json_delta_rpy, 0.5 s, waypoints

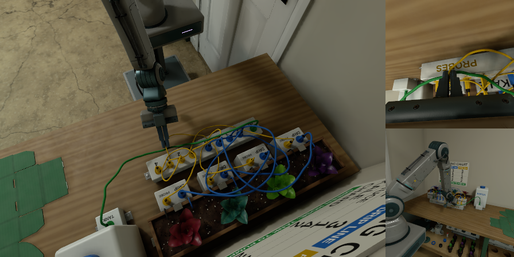R 630 -161 57, 69 -16 -70, 22 98 -1, 2. Camera 891 -186 714, -37 18 -91, 43 90 0

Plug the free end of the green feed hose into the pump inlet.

{"arm": {"position": {"x": -6.5, "y": -11.0, "z": 0.6}, "grip": 0.00}}
